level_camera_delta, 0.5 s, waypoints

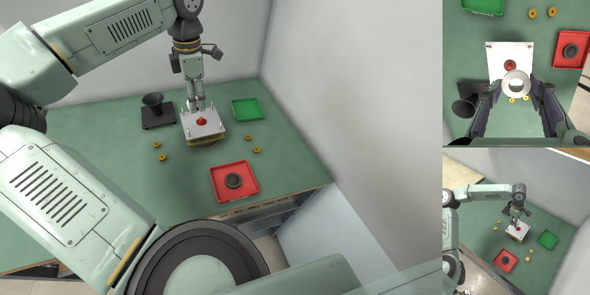R -79 335 443, 0 100 -1, 31 -1 -95, 51. Base. Head -15 52. Camera 519, 0 79 62, 100 0 0

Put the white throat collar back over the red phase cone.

R508540523501500500492 B500500500
